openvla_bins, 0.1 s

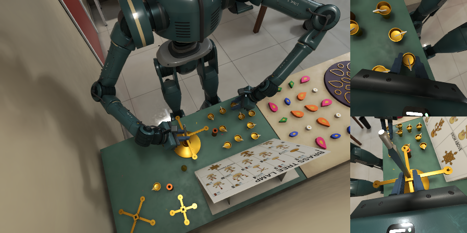R 44 81 827, 75 4 67, 36 82 -45, 22. L 310 -59 995, -45 30 84, 20 -88 42, 30. Base. Camera 913, -9 -44 -89

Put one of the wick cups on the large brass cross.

128 131 133 128 128 128 0 128 128 128 128 128 128 0 128 128 128
